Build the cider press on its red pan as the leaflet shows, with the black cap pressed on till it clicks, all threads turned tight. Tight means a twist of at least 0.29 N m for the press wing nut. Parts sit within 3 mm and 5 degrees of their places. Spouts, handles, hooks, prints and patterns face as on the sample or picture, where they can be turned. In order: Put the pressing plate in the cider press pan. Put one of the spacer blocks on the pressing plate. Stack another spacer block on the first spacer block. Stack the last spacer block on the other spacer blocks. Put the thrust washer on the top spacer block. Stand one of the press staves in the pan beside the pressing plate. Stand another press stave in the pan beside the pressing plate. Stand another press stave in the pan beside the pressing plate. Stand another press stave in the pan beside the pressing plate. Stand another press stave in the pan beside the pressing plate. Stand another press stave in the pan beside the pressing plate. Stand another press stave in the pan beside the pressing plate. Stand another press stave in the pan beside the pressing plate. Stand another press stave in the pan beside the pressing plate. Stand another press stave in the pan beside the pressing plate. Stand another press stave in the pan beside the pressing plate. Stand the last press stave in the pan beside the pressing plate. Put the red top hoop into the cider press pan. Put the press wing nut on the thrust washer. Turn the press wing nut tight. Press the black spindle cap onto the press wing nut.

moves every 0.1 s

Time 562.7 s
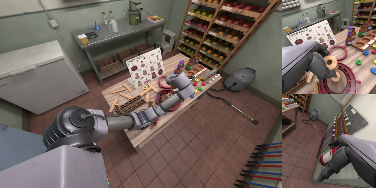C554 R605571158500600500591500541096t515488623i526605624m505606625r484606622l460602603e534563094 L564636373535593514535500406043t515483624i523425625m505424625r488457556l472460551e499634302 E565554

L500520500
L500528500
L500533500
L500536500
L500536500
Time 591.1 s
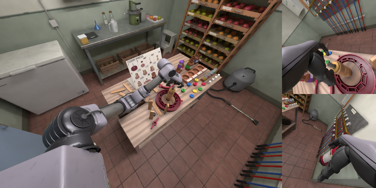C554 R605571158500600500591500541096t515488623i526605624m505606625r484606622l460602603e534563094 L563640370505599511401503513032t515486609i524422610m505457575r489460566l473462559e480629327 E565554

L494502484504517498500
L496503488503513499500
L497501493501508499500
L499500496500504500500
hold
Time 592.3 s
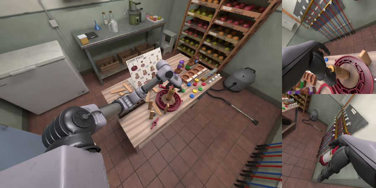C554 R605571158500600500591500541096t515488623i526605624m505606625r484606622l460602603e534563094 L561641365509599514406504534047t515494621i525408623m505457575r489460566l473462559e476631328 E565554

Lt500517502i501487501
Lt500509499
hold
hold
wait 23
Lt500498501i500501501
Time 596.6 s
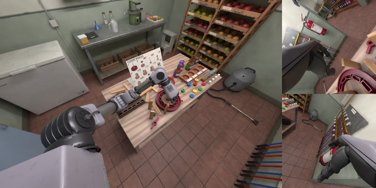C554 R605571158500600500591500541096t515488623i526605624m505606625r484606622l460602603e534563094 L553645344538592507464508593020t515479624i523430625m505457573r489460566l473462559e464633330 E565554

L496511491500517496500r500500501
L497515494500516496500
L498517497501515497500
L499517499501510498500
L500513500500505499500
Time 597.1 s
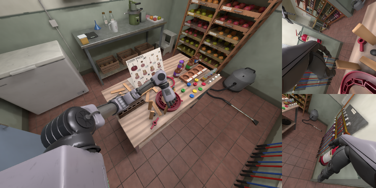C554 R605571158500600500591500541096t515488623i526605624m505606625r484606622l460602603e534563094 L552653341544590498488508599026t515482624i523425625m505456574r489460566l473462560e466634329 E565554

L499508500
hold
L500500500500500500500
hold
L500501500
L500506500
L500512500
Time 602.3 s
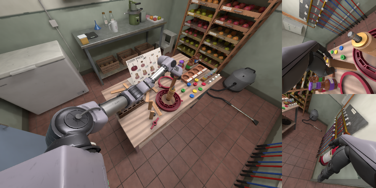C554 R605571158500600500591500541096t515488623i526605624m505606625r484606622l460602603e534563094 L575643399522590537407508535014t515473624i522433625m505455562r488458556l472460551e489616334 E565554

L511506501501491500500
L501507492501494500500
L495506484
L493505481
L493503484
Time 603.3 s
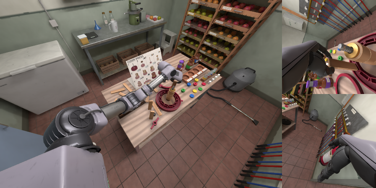C554 R605571158500600500591500541096t515488623i526605624m505606625r484606622l460602603e534563094 L573647391519590540404508528014t515473624i522433625m505455562r488458556l472460551e485626328 E565554

hold
L499500500499499500500
L499501500499498499500
L498501500499498498500
L499501500499498498500
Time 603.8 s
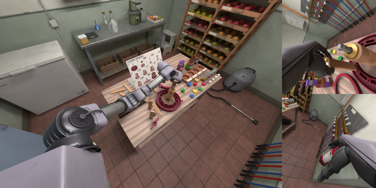C554 R605571158500600500591500541096t515488623i526605624m505606625r484606622l460602603e534563094 L572647391520590539404510526014t515473624i522433625m505455562r488458556l472460551e484626328 E565554

hold
hold
hold
hold
hold
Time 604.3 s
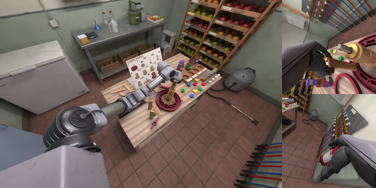C554 R605571158500600500591500541096t515488623i526605624m505606625r484606622l460602603e534563094 L572647391520590539404511525014t515473624i522433625m505455562r488458556l472460551e483627328 E565554

L499501500
hold
L500501501
L500503501
L500505500
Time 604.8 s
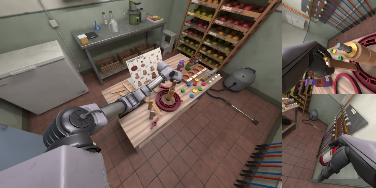C554 R605571158500600500591500541096t515488623i526605624m505606625r484606622l460602603e534563094 L572648391520590539404511525014t515473624i522433625m505455562r488458556l472460551e483627328 E565554

L500506500
L501505500
L501505500
L500506500
L500506500
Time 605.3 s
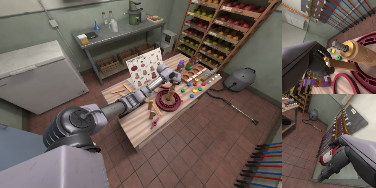C554 R605571158500600500591500541096t515488623i526605624m505606625r484606622l460602603e534563094 L572652391520590539404511525014t515473624i522433625m505455562r488458556l472460551e483627327 E565554

L500506500
L500505500
L500505500
L501505501
L500505501
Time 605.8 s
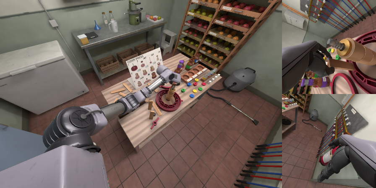C554 R605571158500600500591500541096t515488623i526605624m505606625r484606622l460602603e534563094 L573655391520590539404511525014t515473624i522433625m505455562r488458556l472460551e483628327 E565554

L500503500
hold
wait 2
Lt501496499i499504499
Lt499500500i500501500
Lt500501500i500499500
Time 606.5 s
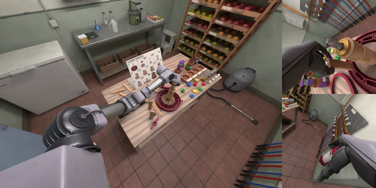C554 R605571158500600500591500541096t515488623i526605624m505606625r484606622l460602603e534563094 L573655391520590539404511525015t514474624i522433626m505455562r488458556l472460551e483628327 E565554

Li500499500
Lt500501500i500499500
Lt500501500i500499500
Lt500505500i500495500m500500501
Lt501506500i501495500m500501505r500502505l500501504
Lm500502507r500503506l501502505
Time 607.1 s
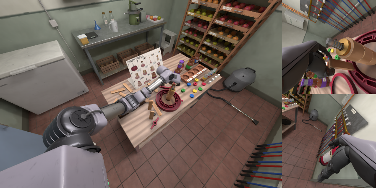C554 R605571158500600500591500541096t515488623i526605624m505606625r484606622l460602603e534563094 L573655391520590539404511525022t514479624i523428626m505456564r488458557l472461552e483628327 E565554

Li500498500m500502507r500502506l500502506
Lm500500506r500500505l500501505
Lt500501500m500499505
Lr500500503
hold
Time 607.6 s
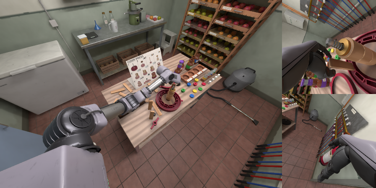C554 R605571158500600500591500541096t515488623i526605624m505606625r484606622l460602603e534563094 L573655391520590539404511525025t515481624i523426626m505457574r489460565l473462559e483628327 E565554

L500493500
L500481500500502501500
L497471500499506504500
L491467498497511507500
L483472495496515509500
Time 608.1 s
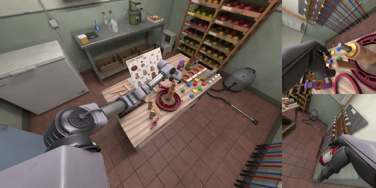C554 R605571158500600500591500541096t515488623i526605624m505606625r484606622l460602603e534563094 L571645391519592535406506533026t515482624i523426626m505456574r489460566l473462559e485623331 E565554

L474484492495516510500
L470496488495516511500
L470501485495516511500
L469503480495516509500
L467504474495517507500
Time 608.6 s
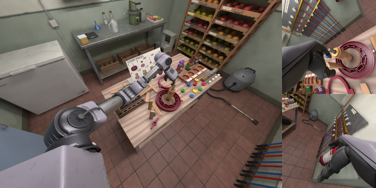C554 R605571158500600500591500541096t515488623i526605624m505606625r484606622l460602603e534563094 L555641383510596524420494560026t515482624i523426626m505456574r489460566l473462559e478620337 E565554

L466505468495517504500
L465505461496517501500
L467505457496516499500
L469504453495515498500
L471504451495514498500
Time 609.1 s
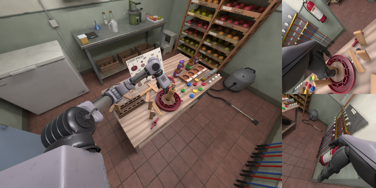C554 R605571158500600500591500541096t515488623i526605624m505606625r484606622l460602603e534563094 L538643362515598515442496581026t515482624i523426626m505456574r489460566l473462559e454624340 E565554

L473504450496513499500
L475504450496513499500
L476506449495513498500
L478511453495514498500
L482518460495516498500
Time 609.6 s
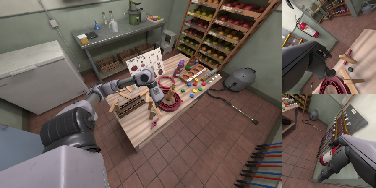C554 R605571158500600500591500541096t515488623i526605624m505606625r484606622l460602603e534563094 L524646336520598505463503593026t515482624i523426626m505456574r489460566l473462559e433619342 E565554

L488521472495514498500
L494520486497509498500
L498513496498505499500
L499506499499502500500
hold
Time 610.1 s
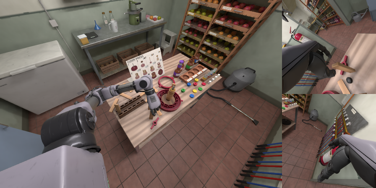C554 R605571158500600500591500541096t515488623i526605624m505606625r484606622l460602603e534563094 L521654328523597497478508597026t515482624i523426626m505456574r489460566l473462559e431624338 E565554

hold
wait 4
Lt500497500i500504500
Lt500495500i499505500
Li500505500
Lt500496500i500505500
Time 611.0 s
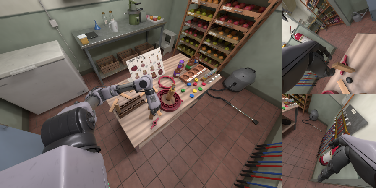C554 R605571158500600500591500541096t515488623i526605624m505606625r484606622l460602603e534563094 L521654328523597497478508597019t515477624i522431626m505456574r489460566l473462559e431624338 E565554

Lt500497500
Lt500497500
Lt500493499i499508498m500500499r500500499
Lt500500501i500501500m500500501r500499500
Lt500498500i500502500m500500501
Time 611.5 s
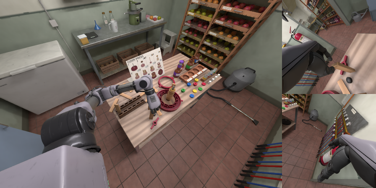C554 R605571158500600500591500541096t515488623i526605624m505606625r484606622l460602603e534563094 L521654328523597497478508597011t515473624i522437625m505456574r489460566l473462559e431624338 E565554

Lt500501501i500496501r500500501
hold
Lt500501500
hold
L500504500
L501510500
L501514500
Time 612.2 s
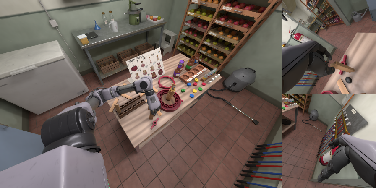C554 R605571158500600500591500541096t515488623i526605624m505606625r484606622l460602603e534563094 L521657328523597497478508597013t515473624i522434626m505456575r489460567l473462559e431625337 E565554

L500514500
L499510500
hold
hold
hold
Lt500496500i500504500
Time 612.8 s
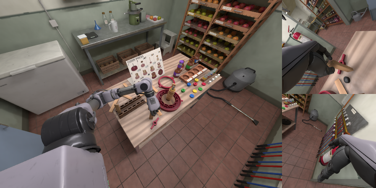C554 R605571158500600500591500541096t515488623i526605624m505606625r484606622l460602603e534563094 L521660328523597497478508597013t515473624i522434626m505456575r489460567l473462559e431628334 E565554

Lt500494500i499505500
Li499506500
Lt500495500i499506500
Lt500495500i499506500
Lt500495500i499506500
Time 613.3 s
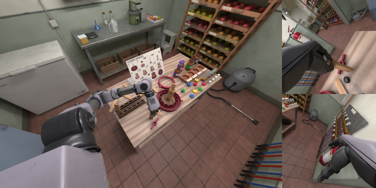C554 R605571158500600500591500541096t515488623i526605624m505606625r484606622l460602603e534563094 L521660328523597497478508597002t515466625i521442626m505456575r489460567l473462559e431628334 E565554

Lt500499499i500503499m500500499
Lt501495498i500507497m500500498r500500498
Lt501491497i499509496m500500497r500500497l500500497
Lm500500497r500500497
Lt502490497m500500497r500500497
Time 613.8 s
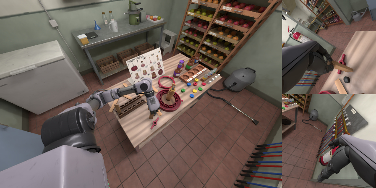C554 R605571158500600500591500541096t515488623i526605624m505606625r484606622l460602603e534563094 L521660328523597497478508597000t514465624i521444625m505456571r489460563l473462556e431628334 E565554

Lm500500497r500500497l500500498
Lm500500497r500500497l500500498
hold
Lt502492498i499509497m500500497r500499497l500499498
hold
Lm500500497r500499497l500499498
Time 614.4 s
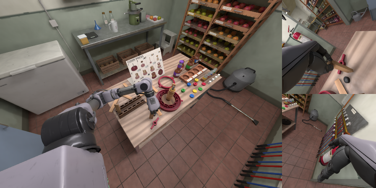C554 R605571158500600500591500541096t515488623i526605624m505606625r484606622l460602603e534563094 L521660328523597497478508597000t514465624i521444626m505456566r488459559l473462553e431628334 E565554

hold
L500494500m500500497r500499498l500499498
L500483500
L503471505500497500500
L506463512500492500500
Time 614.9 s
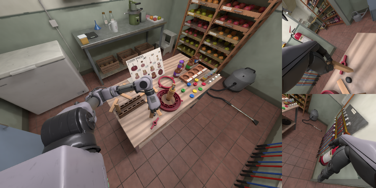C554 R605571158500600500591500541096t515488623i526605624m505606625r484606622l460602603e534563094 L522653328522597498476508597000t514465624i521444626m505456563r488458556l472461551e431623338 E565554

L511468524500489500500
L517481537500488500500
L521492545500488500500
L522497549500487500500
L521499549500487500500
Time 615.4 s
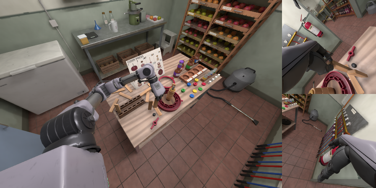C554 R605571158500600500591500541096t515488623i526605624m505606625r484606622l460602603e534563094 L531643349522597502456508589000t514465624i521444626m505456563r488458556l472460551e439619343 E565554

L520499550500487500500
L519499551501488500500
L518500550501488500500t503491498m500499500r500499500l500499500
L518501550501488500500
L516501549502488500500
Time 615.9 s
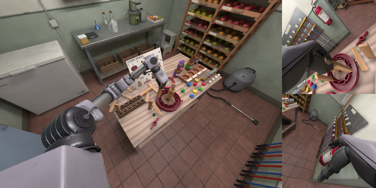C554 R605571158500600500591500541096t515488623i526605624m505606625r484606622l460602603e534563094 L541643376521598506436509577001t515465624i521444626m505455563r488457556l472460551e459618343 E565554

L515501546502489500500
L513501543501491500500
L512503533501493500500
L510505521501493501500
L510507506501494501500
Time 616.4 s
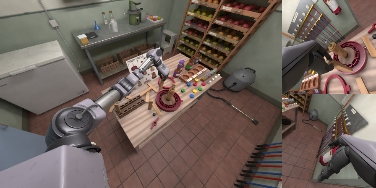C554 R605571158500600500591500541096t515488623i526605624m505606625r484606622l460602603e534563094 L548644395520598510425509565001t515465625i521444626m505455563r488457556l472460551e476609344 E565554

L512507492
L512506485501499500500
L510504486
L507502490
L505502493
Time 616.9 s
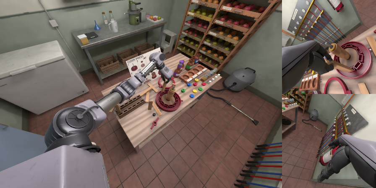C554 R605571158500600500591500541096t515488623i526605624m505606625r484606622l460602603e534563094 L553646390519598512423508563001t515465625i521444626m505455563r488457556l472460551e477614341 E565554

L503501496
hold
hold
L500500500500499500500
L500500500499498500500
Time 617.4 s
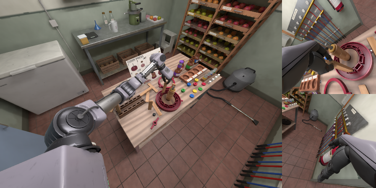C554 R605571158500600500591500541096t515488623i526605624m505606625r484606622l460602603e534563094 L554647389519597512422508562001t515465625i521444626m505455563r488457556l472460551e477615341 E565554

L500500500499497500500
L500500500499497500500
hold
hold
hold
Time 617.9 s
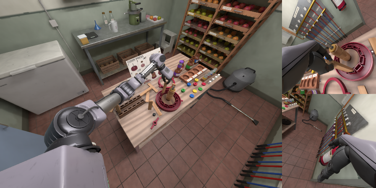C554 R605571158500600500591500541096t515488623i526605624m505606625r484606622l460602603e534563094 L554647389519598511420508560001t515465625i521444626m505455563r488457556l472460551e476615341 E565554

hold
L500501500
hold
L500502501
L500503501
